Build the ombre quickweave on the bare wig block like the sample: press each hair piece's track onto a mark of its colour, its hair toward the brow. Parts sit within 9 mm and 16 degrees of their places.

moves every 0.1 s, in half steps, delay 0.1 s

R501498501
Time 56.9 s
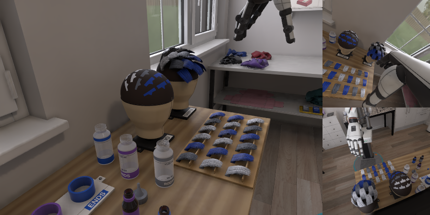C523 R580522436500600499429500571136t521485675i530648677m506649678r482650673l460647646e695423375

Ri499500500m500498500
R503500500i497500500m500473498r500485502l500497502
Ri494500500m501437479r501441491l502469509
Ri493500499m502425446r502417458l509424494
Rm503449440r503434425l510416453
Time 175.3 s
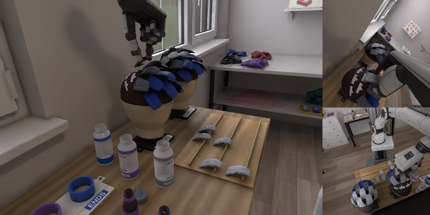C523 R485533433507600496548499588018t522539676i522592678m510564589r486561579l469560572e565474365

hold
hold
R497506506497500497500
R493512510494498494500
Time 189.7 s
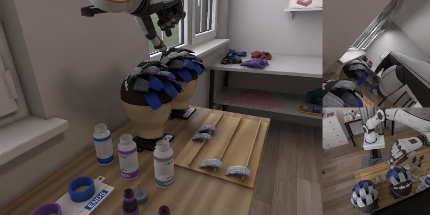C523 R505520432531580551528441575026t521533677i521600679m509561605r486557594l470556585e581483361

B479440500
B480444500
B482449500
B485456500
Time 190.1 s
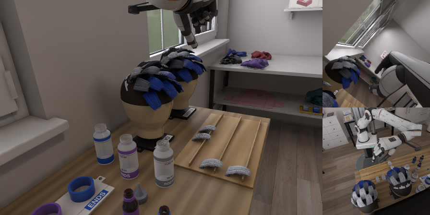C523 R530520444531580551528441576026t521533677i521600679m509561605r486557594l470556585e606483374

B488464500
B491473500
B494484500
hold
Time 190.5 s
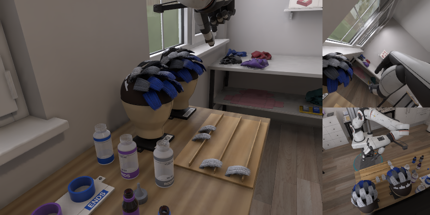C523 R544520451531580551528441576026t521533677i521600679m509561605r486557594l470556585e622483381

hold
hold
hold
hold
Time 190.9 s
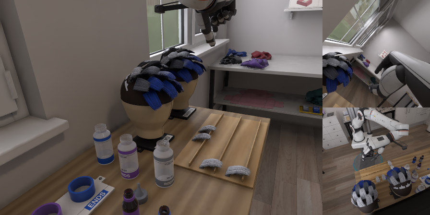C523 R544521451531580551528441576026t521533677i521600679m509561605r486557594l470556585e623483382

R504518496499500507500
R504540493496498516500
R503560492493496521500
R506570489493496527500
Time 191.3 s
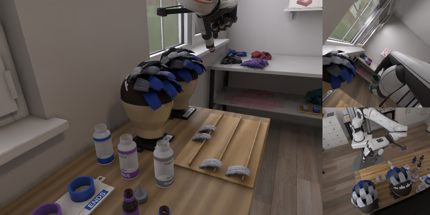C523 R544527450524583550532445577026t521533677i521600679m509561605r486557594l470556585e625481382

R506580486491498528500
R506584486490498532500
R504588487490496532500
R506590486490496532500
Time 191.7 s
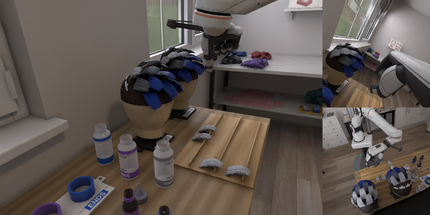C523 R543546447504589545541457581026t521533677i521600679m509561605r486557594l470556585e630475381

R506594486489496534500
R506596486487496535500
R506596486489496534500
R504594484489496534500
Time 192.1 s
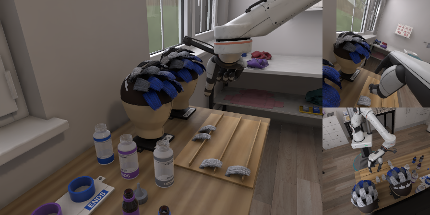C523 R543565444483591539547473584026t521533677i521600679m509561605r486557594l470556585e634470381

R506594486489496534500
R504590487490496532500
R504580490490496527500
R504562490493496521500
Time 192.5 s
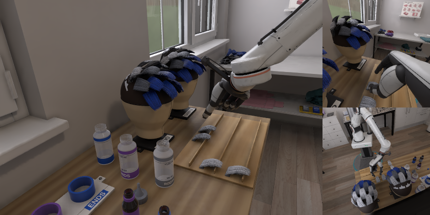C523 R542589440458585530549493587026t521533677i521600679m509561605r486557594l470556585e634470382

R504536496496496513500
R503514497497498506500
hold
hold
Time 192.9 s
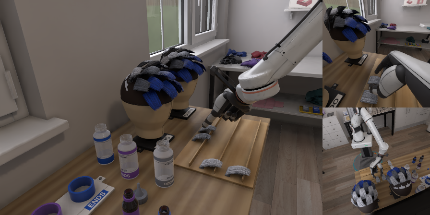C523 R542596439450582527548500588026t521533677i521600679m509561605r486557594l470556585e633471382

R501498501
hold
hold
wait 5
R506512509501502501500
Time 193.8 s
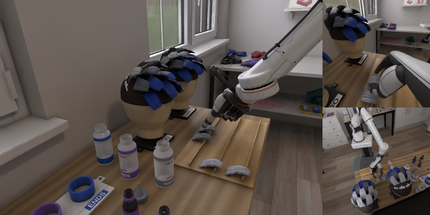C523 R541596439450583527548500588026t521533677i521600679m509561605r486557594l470556585e633472382

R513528516
R511538514501500501500
R506534506t500503500i500495499
R503524500t500505500i500493499
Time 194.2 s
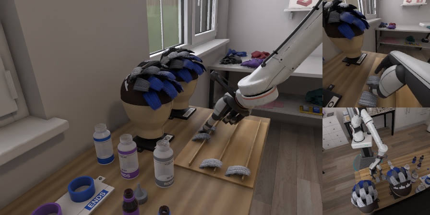C523 R543601441450582528549500587026t521533677i521600679m509561605r486557594l470556585e631474384

R503510500i500494500
Rt500504500i500496500
Rt499500500i500499500
Rt500505499i501495499m500500499r500500499l501500499
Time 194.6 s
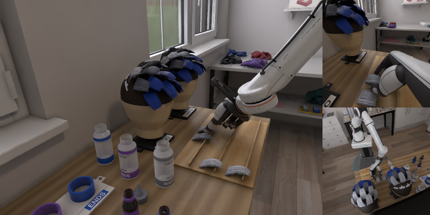C523 R543605441450582528548500587019t522538677i521594678m509561605r486557594l470556585e629476384

R503494500t501510497i502490497m500500495r500500496l501500496
R503474500500502500500t501513497i502487497
R503450500496504499500m500500495r500500496l501501496
R504430501486508497500t501513497i501488497m500500495r500500496l501501496
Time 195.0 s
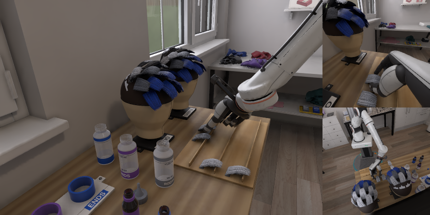C523 R543603441450582528549500587017t522539676i522593678m509562601r486557590l470556581e630475384

R507418504477514494500r500500496
R510414507472516491500m500500496r500501496l500501497
R516412507469518491500m500500496r500501496l500501497
R523414509467518493500
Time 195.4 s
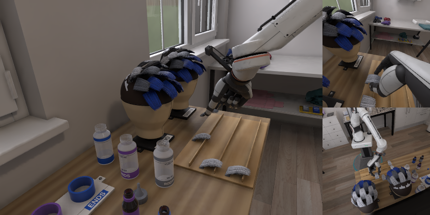C523 R544587442456587521557510582016t522539676i522593678m509562596r486557585l470557577e639467385

R527414507467518493500m500501496r499501497l500501497
R532418510469516491500
R535422510469516491500m500501497r499502498l500501498
R540424511469518491500
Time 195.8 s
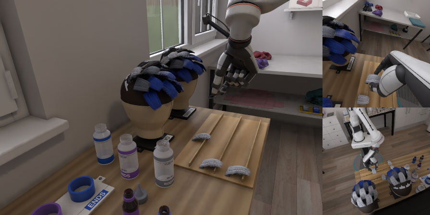C523 R551567443463593503569525567017t522539676i522593678m510563590r486558581l469559573e647462388

R545424511470518493500
R548430511470516493500m500501500r500502499
R548434511470516493500
R541448510476514493500
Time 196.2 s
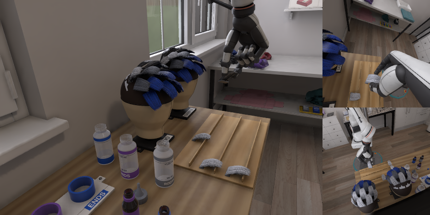C523 R560551444467594487579535551017t522539676i522593678m510564589r486560580l469559572e652460392

R533464507483510494500
R521480504490506496500
hold
R503500500499500499500
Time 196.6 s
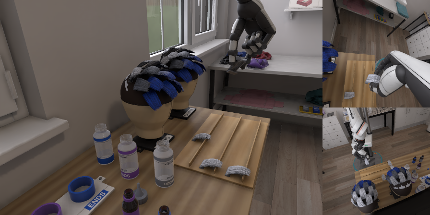C523 R566544445469593479583537542017t522539676i522593678m510564589r486561580l469559572e653459395

hold
B501501500
B507505500
B518511500
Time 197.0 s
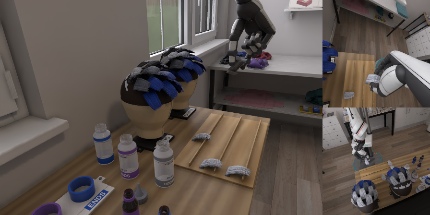C523 R565544445470593479583537542017t522539676i522593678m510564589r486561580l469559572e653460396

B530518500
B540525500
B547529500
B549531501
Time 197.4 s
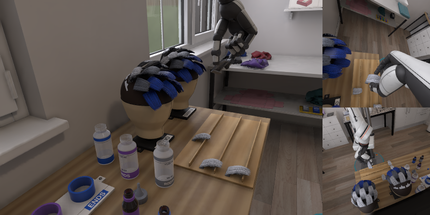C523 R549544449469593479583537542017t522539676i522593678m510564589r486561580l469559572e639460398

B548530501
B543527500
B535522500
B524515500
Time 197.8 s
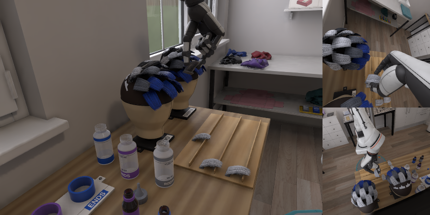C523 R525545454470593479583536542017t522539676i522593678m510564589r486561580l469559572e615460404

B512507500
hold
hold
hold
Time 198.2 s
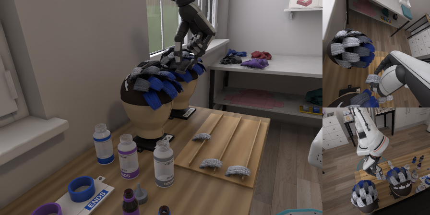C523 R521544455470593479583537542017t522539676i522593678m510564589r486561580l469559572e608460406

hold
hold
hold
hold
R493486501494498506500
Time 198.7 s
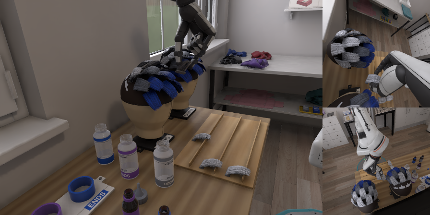C523 R520544455470593479583537542017t522539676i522593678m510564589r486561580l469559572e608460406

R479478501487496510500
R460480508482496513500
R442490512477494517500
R436498515476492518500
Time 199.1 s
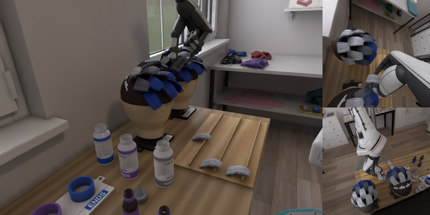C523 R515541455465589470580545540017t522539676i522593678m510564589r486561580l469559572e605462409

R435502517477494517500
R439508515477494517500t502512498
R441514511479494518500
R450520504482496515500
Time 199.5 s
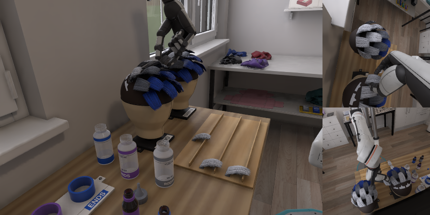C523 R500541457458578453572560535017t522539676i522593678m510564589r486561580l469559572e595473418

R466522497486498514500
R482516493
R496506493499500504500
hold
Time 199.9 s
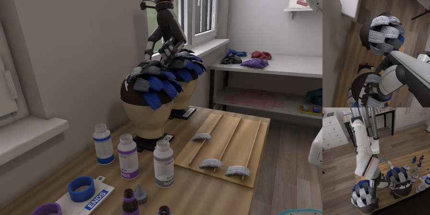C523 R491546457453569444566569530017t522539677i522593678m510564589r486561580l469559572e590481423

hold
hold
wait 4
R504498499
hold
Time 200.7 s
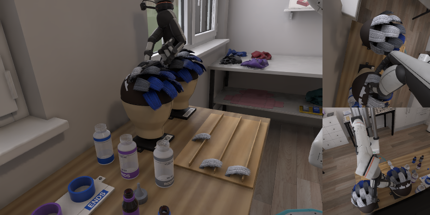C523 R491546456453569445566569530017t522539677i522592678m510564589r486561580l469559572e591480423

hold
hold
R501506496499500501500
R500510492
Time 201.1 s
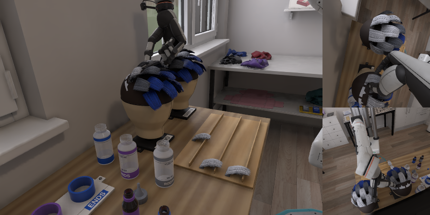C523 R491546456453569445566569530017t522539677i522592678m510564589r486561580l469559572e591480422

R500508492
R501504493
R501502493
R501500493
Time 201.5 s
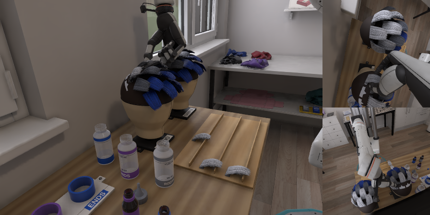C523 R491548454453568444565570530017t522539677i522593678m510564589r486561580l469559572e591479422

R503500494
R501504490
Rt500513497
hold
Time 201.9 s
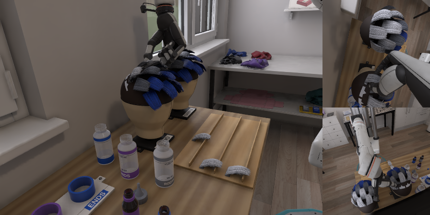C523 R491548454452568445565570530017t523539677i522592678m510564589r486561580l469559572e591478421

hold
R501500496t500506499i501494499
R501500499t500499500i500499500
R501500499i500501500
R503496500t500499500i500501500
R507486516t500498500i500502500
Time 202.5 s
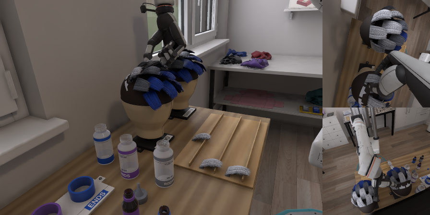C523 R491548454452568444565570530020t523537677i522593678m510564589r486561580l469559572e591479421

R517474531503498497500
R547464521509498486500
R572460496516500476500t499498500i500502500m500498507r500499502l501498505
R577464469521500473500t499498500i500504500m499499508r500497509l500498504
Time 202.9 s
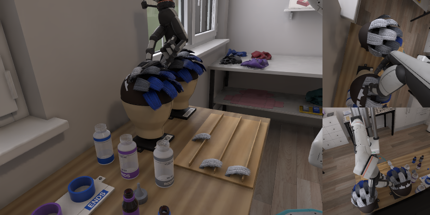C523 R496544458456572446568566532022t523536677i522595678m510564589r486561580l469559572e592479422

R572476451523498475500m499500508r500498506l501498508
R565486441524498479500t499499500m500500503
R561490437526496480500m500500503r500500503l500500504
R560492430527496482500m500500503l500500503
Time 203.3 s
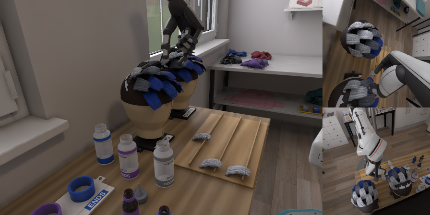C523 R510539452468584457577550540026t522534677i522599678m509563598r486558587l469556579e601466411

R557496427528496483500m500500503r500500503
R557498421530494487500i499500500m500500503r500500503
R554498418531492492500m500500503r500500503l501499501
R556500414533492493500m500500503r500499502l501499501
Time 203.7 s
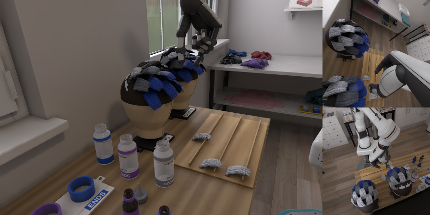C523 R524539436479595478580530553026t522534677i522600678m509562602r486558591l469556583e613456397

R557504413533492496500m500500503r500499502
R558506406534490500500
R557506407534488506500
R554508407532486507500
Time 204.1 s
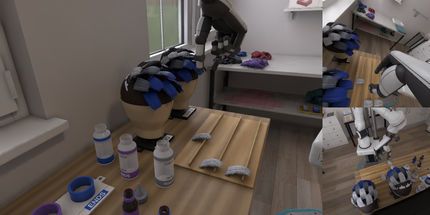C523 R536540418480598502576514563026t522534677i521600678m509562605r486557594l470555584e628450387

R553510408530486510500
R548512415527486513500
R547514417524484516500
R543514418521482518500
